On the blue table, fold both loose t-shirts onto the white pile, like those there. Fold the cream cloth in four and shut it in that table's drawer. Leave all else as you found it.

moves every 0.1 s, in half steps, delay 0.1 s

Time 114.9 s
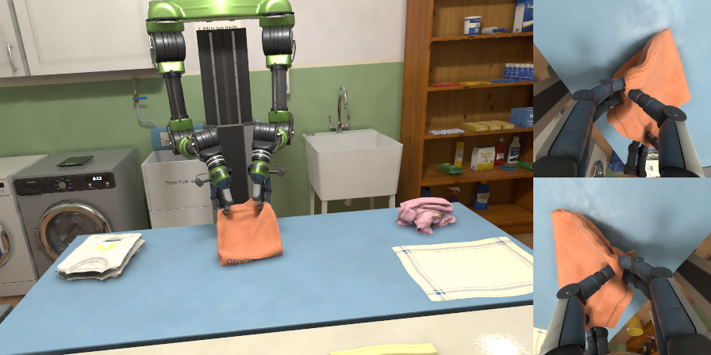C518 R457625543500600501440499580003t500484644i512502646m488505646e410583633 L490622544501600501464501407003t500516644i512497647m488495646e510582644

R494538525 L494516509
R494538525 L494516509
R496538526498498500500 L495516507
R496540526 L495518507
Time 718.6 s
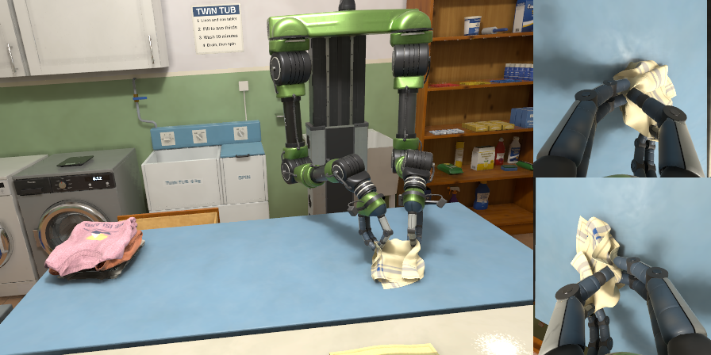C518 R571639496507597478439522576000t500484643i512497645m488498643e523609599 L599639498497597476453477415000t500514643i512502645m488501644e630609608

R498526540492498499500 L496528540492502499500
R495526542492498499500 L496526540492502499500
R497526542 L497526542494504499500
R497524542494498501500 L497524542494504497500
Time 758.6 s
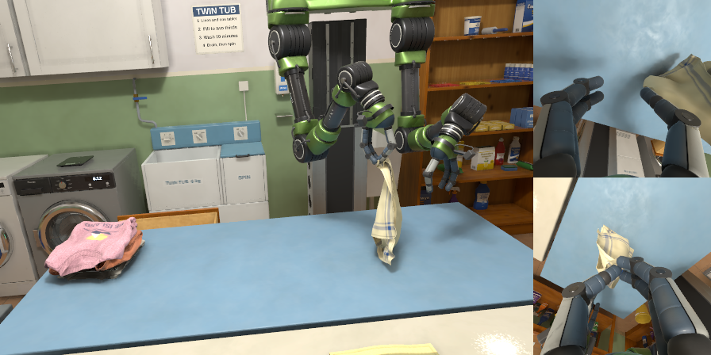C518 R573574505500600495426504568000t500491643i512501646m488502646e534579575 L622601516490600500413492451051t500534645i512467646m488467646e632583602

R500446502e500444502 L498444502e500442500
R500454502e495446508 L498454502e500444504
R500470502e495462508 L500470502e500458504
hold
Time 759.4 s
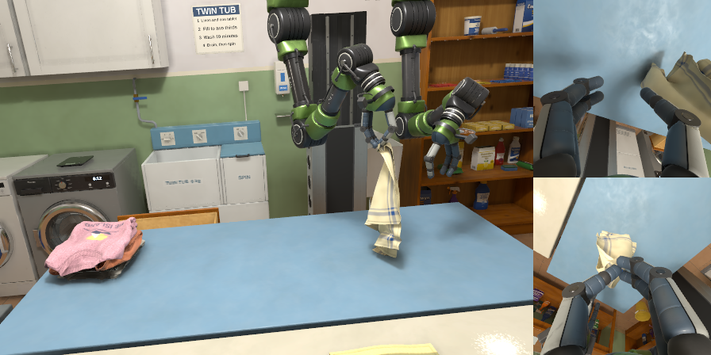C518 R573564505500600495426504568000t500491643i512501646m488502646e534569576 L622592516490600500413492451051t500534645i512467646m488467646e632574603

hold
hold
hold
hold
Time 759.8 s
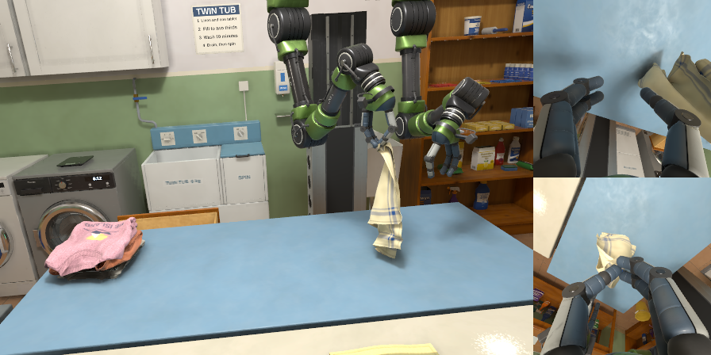C518 R573564505500600495426504568000t500491643i512501646m488502646e534569576 L622592516490600500413492451051t500534645i512467646m488467646e632574603

R500490504498498500500 L501500506500502504500
R501480508496496500500 L507504511497504510500
R505464511494492499500 L512510517496506516500
R507452513494490499500 L517516524496510522500
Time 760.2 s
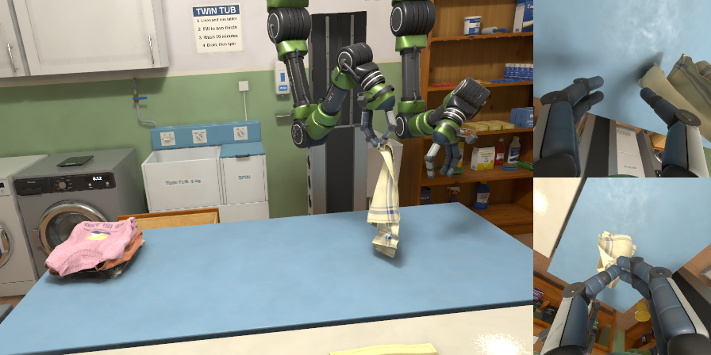C518 R573563505500600493426505567000t500491643i512501646m488502646e534569575 L623592517488599499413489452051t500534645i512467646m488467646e632574604

R508444515492488501500 L521518526493512525500
R510440515492486501500 L523520529493512525500
R510442515492488501500 L523522527493512527500
R510440515490490499500 L523522527493512525500
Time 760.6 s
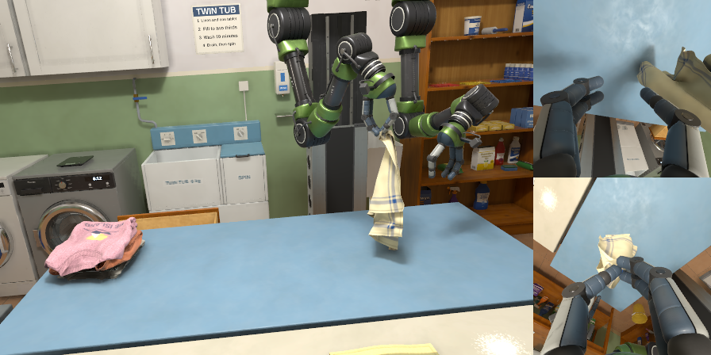C518 R575554507501599489421507561000t500491643i512501646m488502646e537567571 L626596521474597497412476458051t500534645i512467646m488467646e632574608

R508442517490492499500 L523522527493512525500
R508442517490492499500 L521522526493512525500
R506448515492494501500 L519520524493510523500
R507456513492494501500 L516516522494510519500
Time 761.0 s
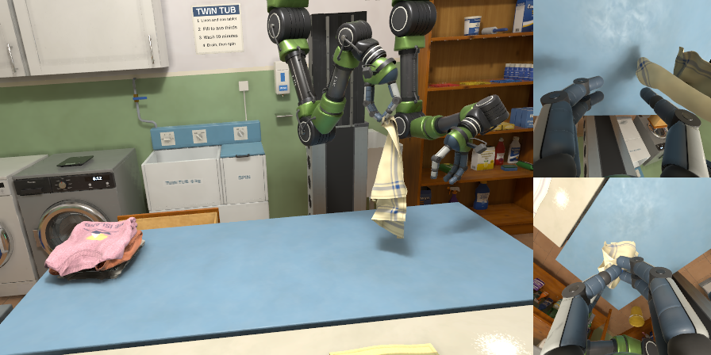C518 R576545509502599484419511557000t500491643i512501646m488502646e540565568 L629599525460592496414461465051t500534645i512467646m488467646e632574610

R505466511 L512512517496508514500
R503474508496498500500 L509508513497506510500
hold
L502502504
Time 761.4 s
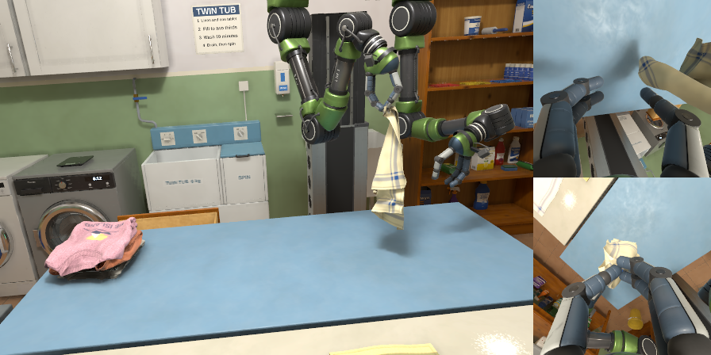C518 R578540510501598481417512555000t500491643i512501646m488502646e542563565 L631601527453588496417454470051t500534645i512467646m488467646e632574610

R498496504
hold
hold
hold
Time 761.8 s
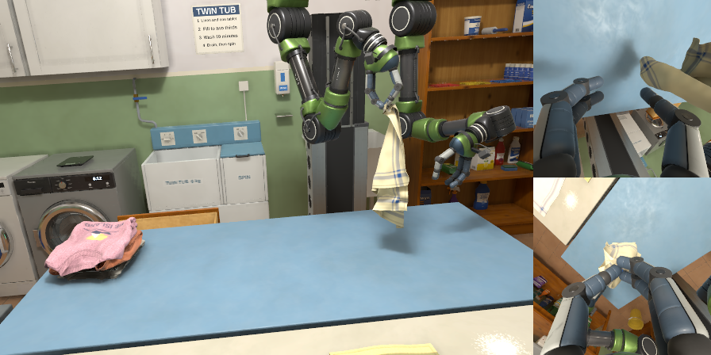C518 R578539510502598480417512555000t500491643i512501646m488502646e543563565 L632602527452588496417453470051t500534645i512467646m488467646e632574610

hold
hold
hold
hold
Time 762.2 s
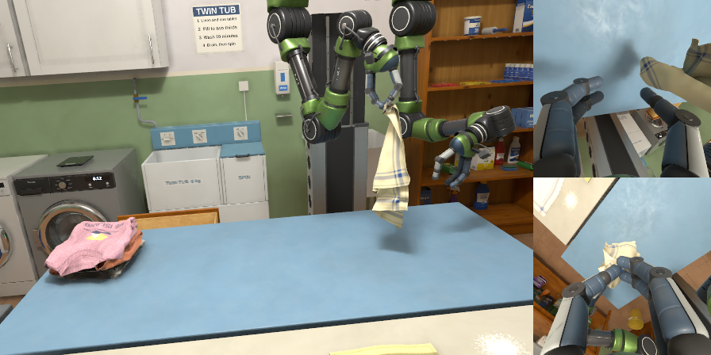C518 R578539510502598480417512555000t500491643i512501646m488502646e543563565 L632602527452588496417453470051t500534645i512467646m488467646e632574610

hold
hold
hold
hold
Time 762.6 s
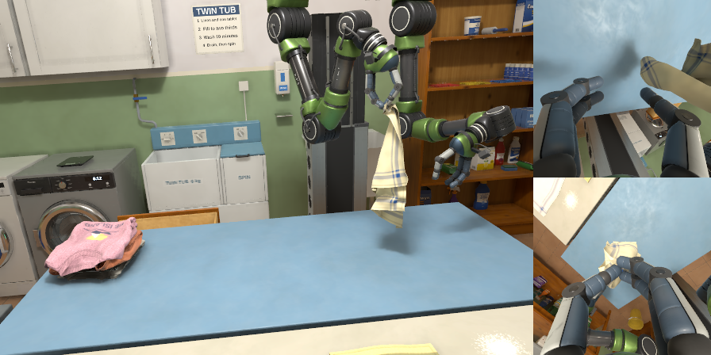C518 R578539510502598480417512555000t500491643i512501646m488502646e543563565 L632602527452588496417453470051t500534645i512467646m488467646e632574610

hold
hold
hold
hold
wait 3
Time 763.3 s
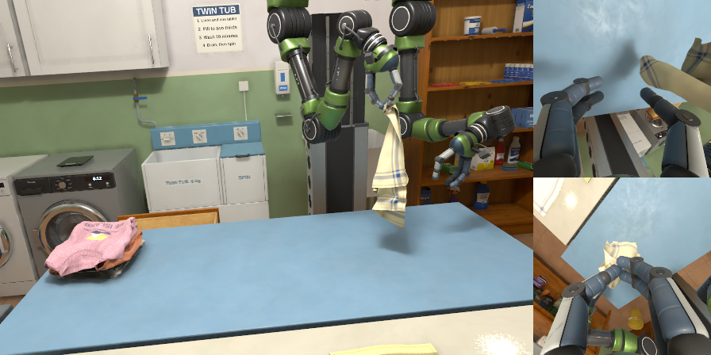C518 R578539510502598480417512555000t500491643i512501646m488502646e543563565 L632602527452588496417453470051t500534645i512467646m488467646e632574610

hold
hold
hold
hold
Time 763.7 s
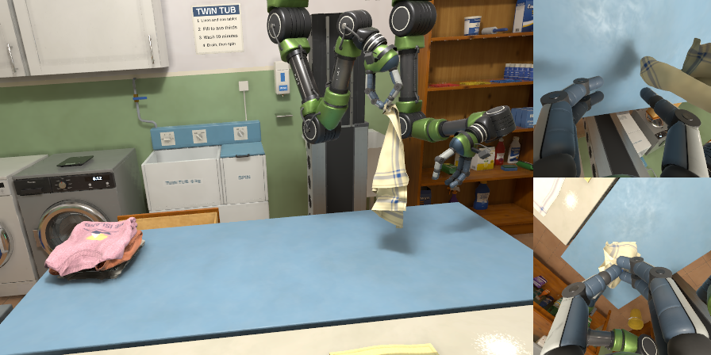C518 R578539510502598480417512555000t500491643i512501646m488502646e543563565 L632602527452588496417453470051t500534645i512467646m488467646e632574610

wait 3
R507498495498498500500
R516500484498494500500
R527500471498492502500
R539500460496490502500
R545502453496488502500
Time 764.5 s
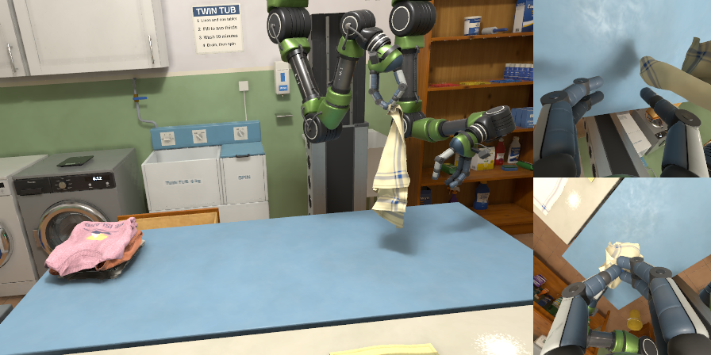C518 R581539506502598479415512552000t500491643i512501646m488502646e544562563 L632602527452588496417453470051t500534645i512467646m488467646e632574610

R548504451496488502500
R548504449496486502500
R548504449496486502500
R548504451496486502500
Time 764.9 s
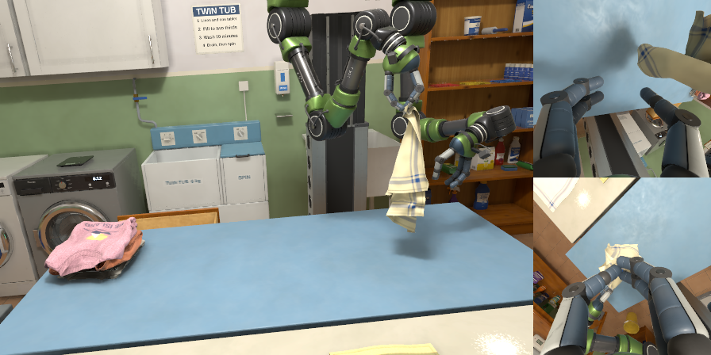C518 R589540498502598478412512545000t500491643i512501646m488502646e547559560 L632602527452588496417453470051t500534645i512467646m488467646e632574610

R548506451496488502500
R550506451494488501500
R550508451496488502500
R550508451494488501500
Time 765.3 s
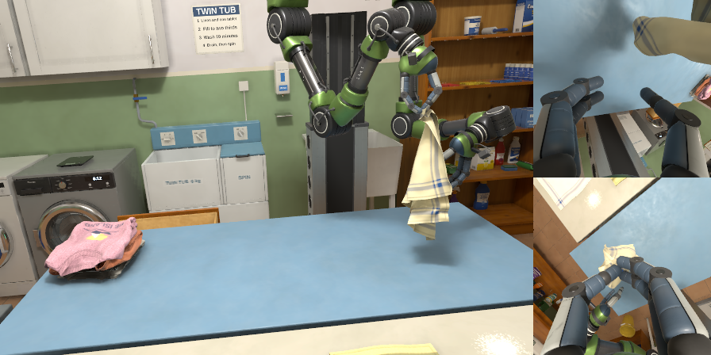C518 R598541489502597476409511539000t500491643i512501646m488502646e551556556 L632602527452588496417453470051t500534645i512467646m488467646e632574610

R548508451494488499500
R548508451494488499500
R548508451496488498500
R549508453496488498500
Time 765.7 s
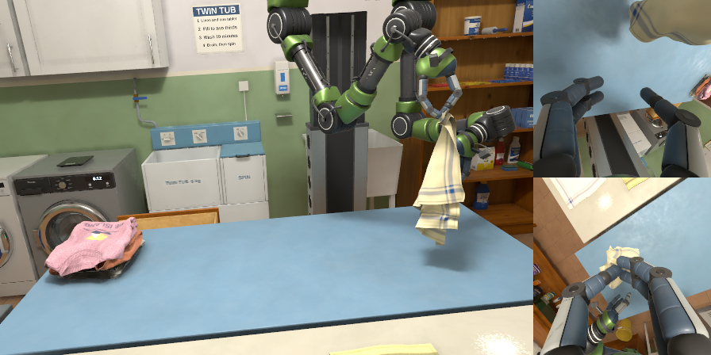C518 R606543481503597474406512533000t500491643i512501646m488502646e554552552 L632602527452588496417453470051t500534645i512467646m488467646e632574610

R549510453494488497500
R547516455494486497500
R541522460494484497500
R514526483
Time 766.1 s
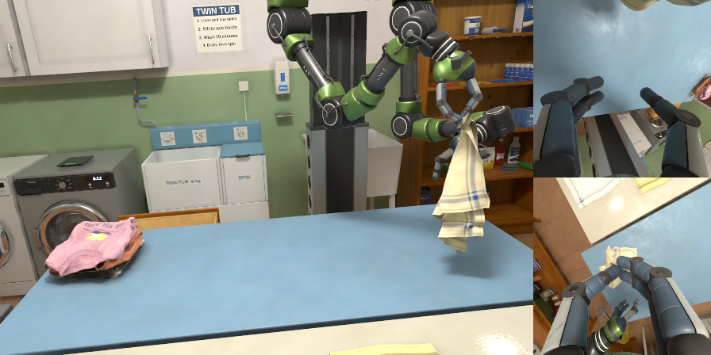C518 R614546473506596472404513525000t500491643i512501646m488502646e556549549 L632602527452588496417453470051t500534645i512467646m488467646e632574610

R485528510500492498500
R460526532
R449524543504498500500
R445524546504500500500
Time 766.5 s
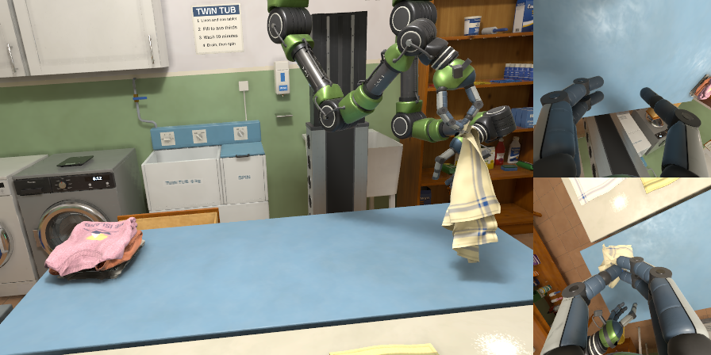C518 R611550476508596473403514522000t500491643i512501646m488502646e553552552 L632602527452588496417453470051t500534645i512467646m488467646e632574610

R445526546506500501500
R447528544506500501500
R447532543508500501500
R449538539508502501500
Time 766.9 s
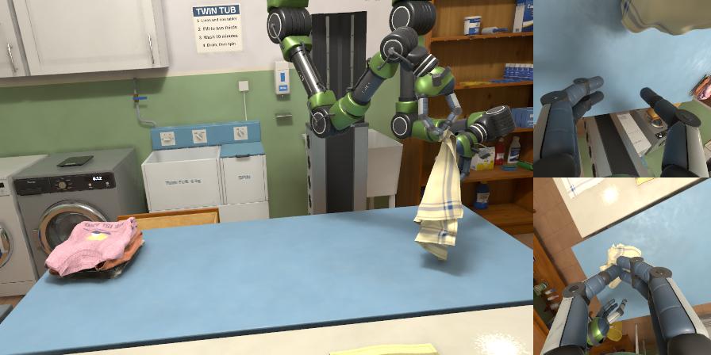C518 R602555483507597476403513522000t500491643i512501646m488502646e547558558 L632602527452588496417453470051t500534645i512467646m488467646e632574610

R449542539508502501500
R452546537508502501500
R454546535508502501500
R454548533508504501500
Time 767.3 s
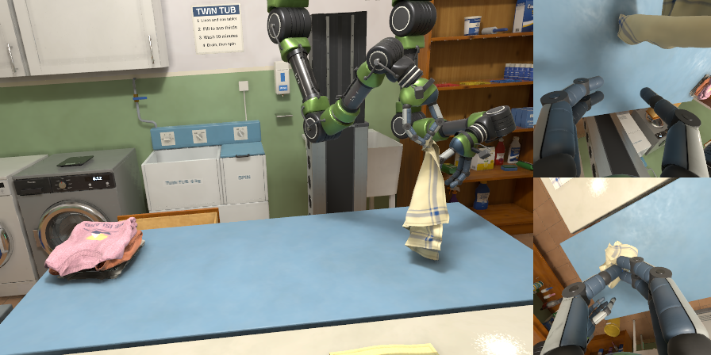C518 R595562488507598480404512524000t500491643i512501646m488502646e542563564 L632602527452588496417453470051t500534645i512467646m488467646e632574610

R456550531510502501500
R456552531510502501500
R458552532508502501500
R458552532508502501500
